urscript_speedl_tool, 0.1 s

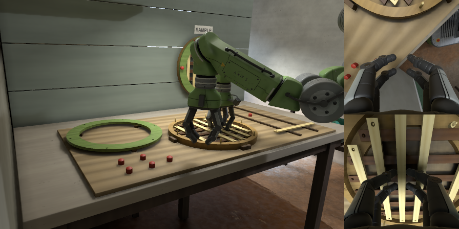R 198 312 993, 0 100 0, -84 0 -54, 19, tips 18 -17 146, 18 18 146, -18 17 146, -18 -17 147. L 96 259 731, 0 100 0, 95 0 -32, 24, tips 18 20 147, 18 -20 146, -18 -19 146, -18 20 146. Base. Camera 350, 1 25 97, 100 -3 0

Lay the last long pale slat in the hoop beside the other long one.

speedl(in_tool([-0.005, -0.004, -0.061, 0.00, 0.00, 0.00]), a=5) # right
rq_move(215) # right
set_thumb([0.000, 0.000, 0.000]) # right
set_index([0.000, 0.000, 0.000]) # right
set_middle([0.000, 0.014, 0.008]) # right
set_ring([0.000, 0.000, 0.000]) # right
speedl(in_tool([0.000, 0.000, 0.000, 0.00, 0.00, 0.00]), a=5) # left
rq_move(207) # left
set_thumb([0.000, 0.000, 0.000]) # left
set_index([0.000, 0.000, 0.000]) # left
set_middle([0.000, 0.000, 0.000]) # left
set_ring([0.000, 0.000, 0.000]) # left
set_base([0.000, 0.000, 0.00])
